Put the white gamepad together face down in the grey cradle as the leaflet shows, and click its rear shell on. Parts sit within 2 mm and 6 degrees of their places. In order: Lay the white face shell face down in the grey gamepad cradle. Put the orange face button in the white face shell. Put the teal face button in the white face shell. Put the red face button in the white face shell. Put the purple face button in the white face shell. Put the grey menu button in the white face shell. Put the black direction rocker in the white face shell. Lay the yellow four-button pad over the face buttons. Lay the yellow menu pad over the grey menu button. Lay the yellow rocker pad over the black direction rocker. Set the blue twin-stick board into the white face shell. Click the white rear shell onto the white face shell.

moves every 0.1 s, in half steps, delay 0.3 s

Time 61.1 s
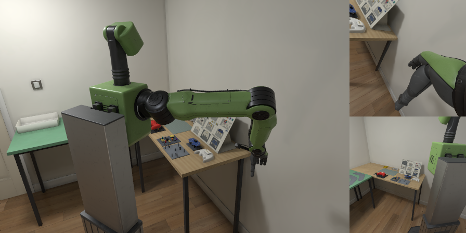C523 R593675489500600500554500584096t515488623i521606624m504606625r487607622e567568427

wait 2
Ri501500500r500489501
Ri502500500m501500500r500458494
Rm502500500r502436467
Rm502500500r503449447
Ri501500500r502477457
Rr501496479
Rr500499493
Rt500501500i500499500m500499500r500500495
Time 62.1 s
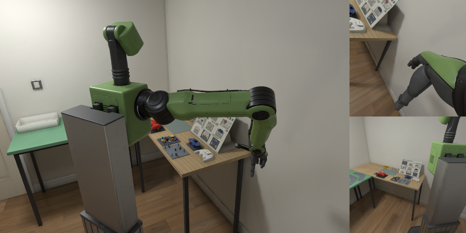C523 R593675489500600500554500584096t515488623i523606624m506606625r489543591e567568427

R504496500501502497500t500509501i500492501m500491500r500501496
R513492501502504495500t500511501i500492501m500488500
R527486503504506492500t500508501i500493501m500495500
R539478502506508487500t500504500i500496500m500496500
R550470503507512485500t500515501i500492501m500493500r500500498
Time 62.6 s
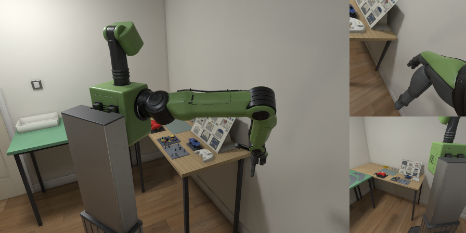C523 R594675490501600500555499584096t515490624i524603625m506604625r490540567e567569427

R562462500509516479500t500501500i500498500m500497500r500500499
R571454497511518477500r500500501
R574450493511520477500r500500501
R575446489511524477500
R573446483511524477500
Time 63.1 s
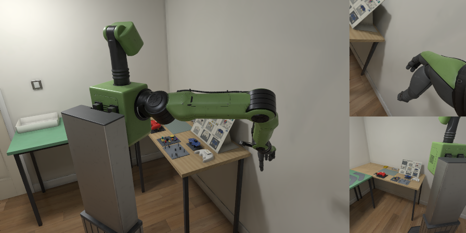C523 R606668490514599505562487578071t515506625i524592626m506592625r490540565e566569423

R571446478511524477500
R567444475511526477500
R563446470511528479500
R560448467512528481500
R555450464510528481500
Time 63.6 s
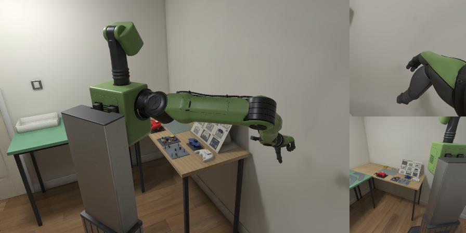C523 R628653487537593510572465560079t515500624i524594626m506594625r490540566e563573416

R551452460511530483500
R548456456511532485500
R543460454510532488500
R538462454510532488500e492532490
R536464452511532489500e491546493
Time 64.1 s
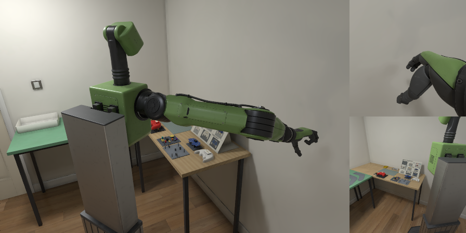C523 R645639477555584506577447535079t515500624i524594626m506594625r490540566e561580410

R529472453510532492500
R525476452511534494500
R520482452511534496500
R515488454512534498500
R510494458511532500500
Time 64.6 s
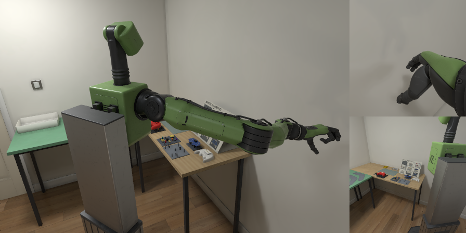C523 R655630463563578496578437505079t515500624i524594626m506594625r490540566e559590409

R505500462512532504500
R500506466513532506500
R494512472514532508500
R490516480513530512500
R487522488514530514500
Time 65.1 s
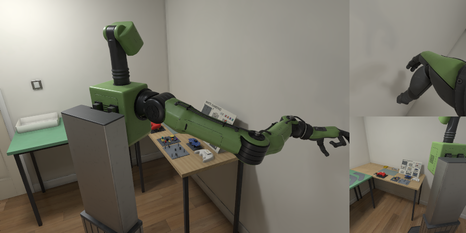C523 R659628451560579486575439474079t515500624i524594626m506594625r490540566e558601412

R482524498515528516500
R479526506515526518500
R474526516514524520500
R471524526515522522500
R468522535515520524500
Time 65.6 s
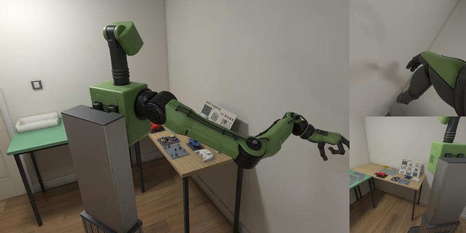C523 R656634447545588482569453445079t515500624i524594626m506594625r490540566e559610421

R466522545516516526500
R463516550514512527500
R464510552514510525500
R467506549512508521500
R473502542509506518500
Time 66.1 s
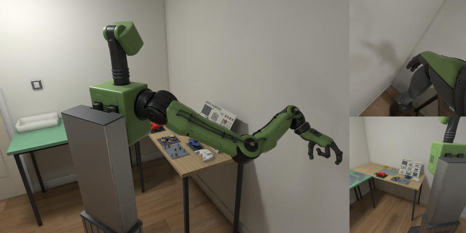C523 R647641455522597490564478427079t515500624i524594626m506594625r490540566e561615436

R480500533507502514500
R485498523505502509500
R490498514502502506500
R498498505501500502500
R500500500
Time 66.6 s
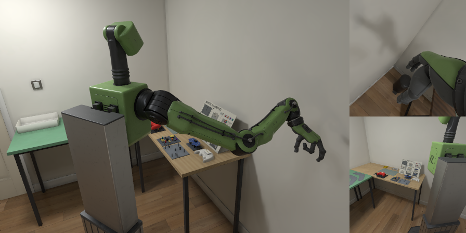C523 R639643468502600499562498421079t515500624i524594626m506594625r490540566e562616448

hold
hold
B500500502
B500500506
B500500513
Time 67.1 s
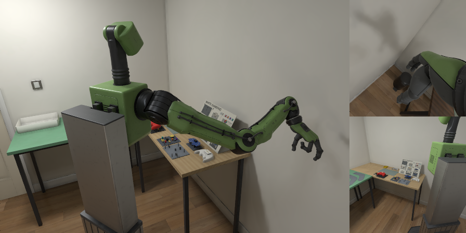C523 R637643469500600500561500421079t515500624i524594626m506594625r490540566e562616450

B501500520
R499500503 B501500527
R500500504 B501500532
B501500538
R498498501500500500500 B501500543
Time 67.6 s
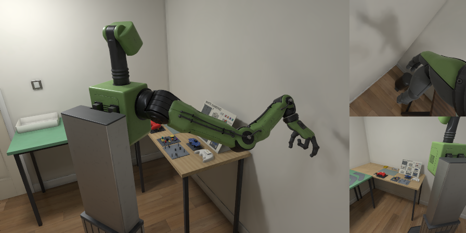C523 R637642478500600500565500424079t515500624i524594626m506594625r490540566e562616454

B501500548
B502500554
R499500503 B502500559
B502500563
B502500567
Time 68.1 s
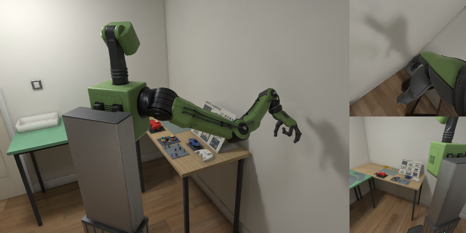C523 R631642510500600500576500435079t515500624i524594626m506594625r490540566e562616473

R498498501 B502500571
B502500574
B502500577
R498500501 B502500580
B502500582
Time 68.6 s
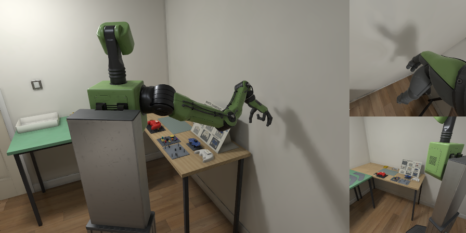C523 R612642558500600500590500457079t515500624i524594626m506594625r490540566e555616504

B503500583
R498498501 B503500583
B503500584
B502500584
B502500584
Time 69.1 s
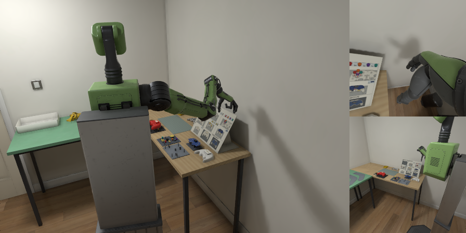C523 R574643607500600500599500486079t515500624i524594626m506594625r490540566e537616537

B502500583
B503500582
B503500579
B502500576
B502500573
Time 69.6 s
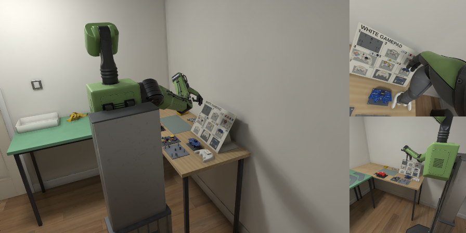C523 R521642643500600500598500518079t515500624i524594626m506594625r490540566e508616565

B502500570
B502500567
B502500562
R500500500 B502500557
B502500553
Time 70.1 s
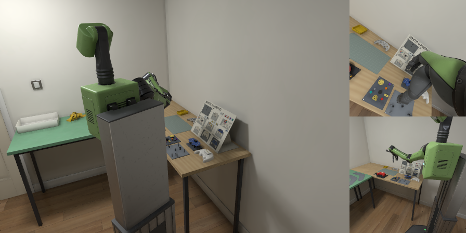C523 R472642658500600500590500543079t515500624i524594626m506594625r490540566e475616580

B501500548
B501500542
R502498499 B501500536
B501500530
B501500524
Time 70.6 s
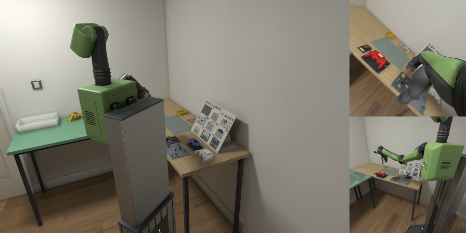C523 R426643661500600500578500562079t515500624i524594626m506594625r490540566e449616586

B501500517
R503500501 B501500511
hold
B502500499
B507500493
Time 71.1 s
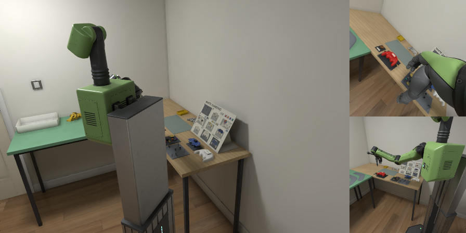C523 R408642659500600500572500569079t515500624i524594626m506594625r490540566e435616586

B513500487
B519500481
B525499476
B531499471
R501500502 B536499467
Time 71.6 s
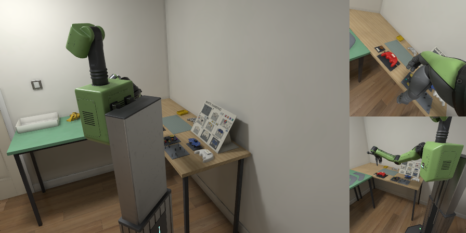C523 R408642661500600500573500568079t515500624i524594626m506594625r490540566e434616588

B541499463
B546498457
R500500500 B551498451
B554497448
R501502502 B558497445
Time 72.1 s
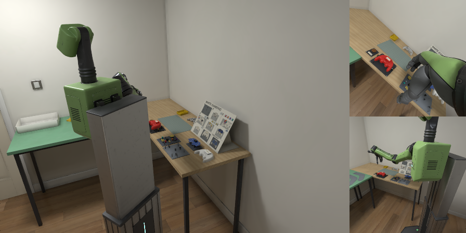C523 R417642674500600500581500558079t515500624i524594626m506594625r490540566e433615596

B562497442
B565496439
B567496436
B569496435
B570495434
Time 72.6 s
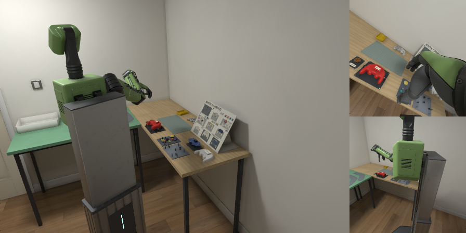C523 R435642691500600500592500540079t515500624i524594626m506594625r490540566e434615611

B571495432
R504500499 B572495433
B573495433
B572495433
R500502500500500500500 B572495433
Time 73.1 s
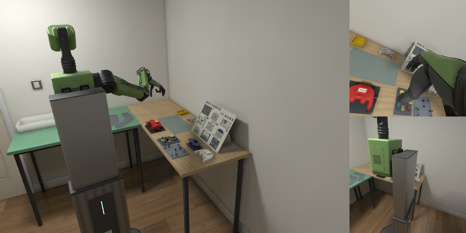C523 R461642706500600500599500514079t515500624i524594626m506594625r490540566e440615629

B570495435
B568495437
B565496439
R501498497 B563496442
B559496445
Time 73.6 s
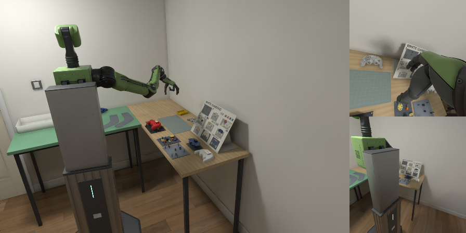C523 R490643714500600500599500488079t515500624i524594626m506594625r490540566e450615645

B556496448
B552497453
B548497458
B543498462
R497500499 B538498468
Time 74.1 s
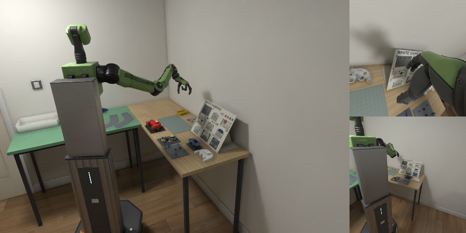C523 R513642715500600500595500468079t515500624i524594626m506594625r490540566e461615656

B532498473
B527499478
B521499485
R498498501 B516499490
B510499493
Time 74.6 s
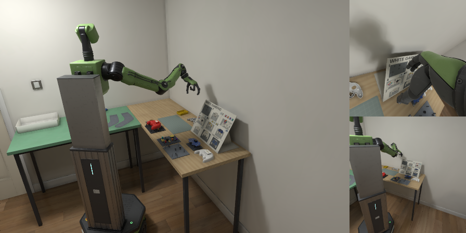C523 R532643711500600500588500453079t515500624i524594626m506594625r490540566e471616662

R497498499500500500500 B505499498
B508499499
B520499499
R501500502 B536499501
B548500507
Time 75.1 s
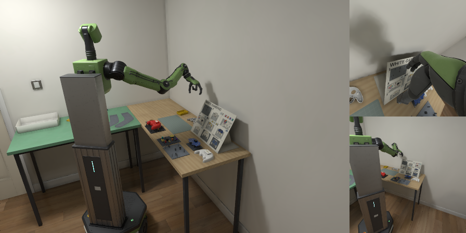C523 R536643713500600500587500450079t515500624i524594626m506594625r490540566e474616666

B554500509
B553501509
B548501508
B538501507
B523501505
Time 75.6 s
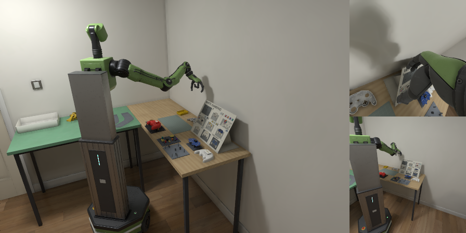C523 R542643733500600500586500449079t515500624i524594626m506594625r490540566e478615684

hold
hold
hold
hold
hold
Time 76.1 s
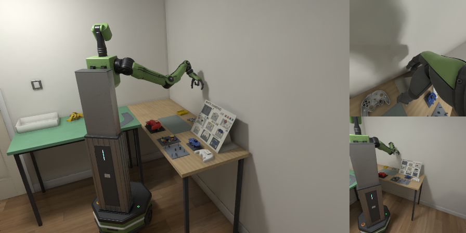C523 R543643750500600499587500451079t515500624i524594626m506594625r490540566e481616702

hold
hold
hold
B500500500
R500502500
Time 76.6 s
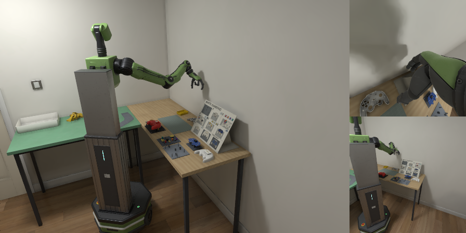C523 R543643749500600500587500450079t515500624i524594626m506594625r490540566e481616702

R501510502e500510500
R498520501e500520500
R498528501e500530500
R500534500e500536500
R500542500e500542500
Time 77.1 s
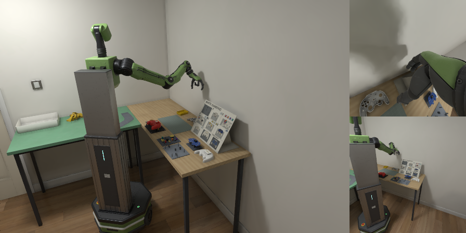C523 R543644748500600500587500450079t515500624i524594626m506594625r490540566e481616702

R500550500e499544498
R500548500e499544498
R500544500e500542500
R500540500e500542500
R497540499e500542500
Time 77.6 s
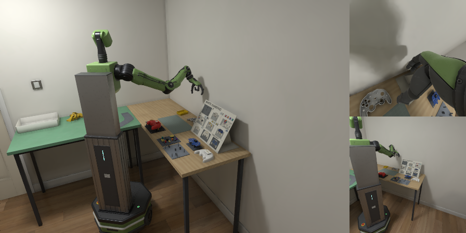C523 R543656748500600500587500450079t515500624i524594626m506594625r490540566e481627702

R498540501e500542500
R500542500e500542500
R500544500e500542500
R500540500e500540500
R500536500e500538500
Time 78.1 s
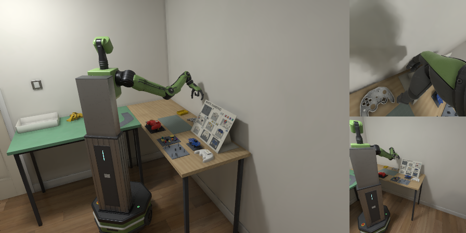C523 R543667748500600500587500450079t515500624i524594626m506594625r490540566e481638701

R500540500e500540500
R498540501e500540500
R498538501e500540500
R500538500e500540500
R499540498e500540500
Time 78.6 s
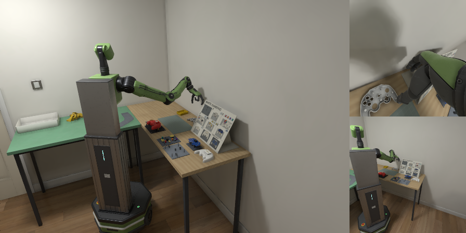C523 R543679748500600500587500450079t515500624i524594626m506594625r490540566e481650702

R499538498e500540500
R500540500e500542500
R500540500e500542500
R498542501e500542500
R498540501e500540500
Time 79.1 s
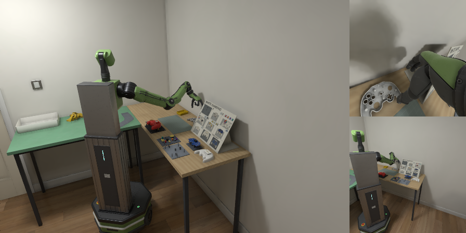C523 R543690748500600500587500450079t515500624i524594626m506594625r490540566e481661701

R500540500e500540500
R500540500e500540500
R500540500e500540500
R500534500e500538500
R500526500e503536501
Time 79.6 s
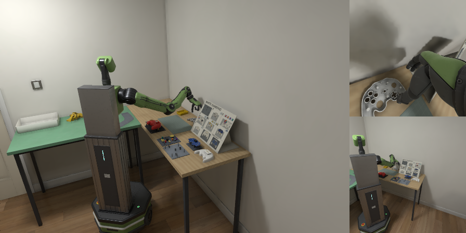C523 R543701748500600500587500450079t515500624i524594626m506594625r490540566e481672701

R500516500e503524501
R498508501
hold
hold
R500502500
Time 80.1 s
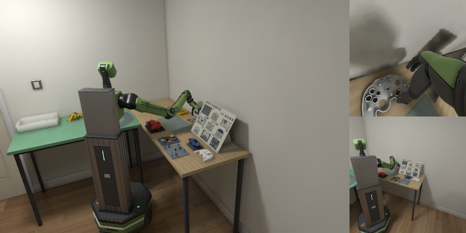C523 R543709748500600500587500450079t515500624i524594626m506594625r490540566e481682702

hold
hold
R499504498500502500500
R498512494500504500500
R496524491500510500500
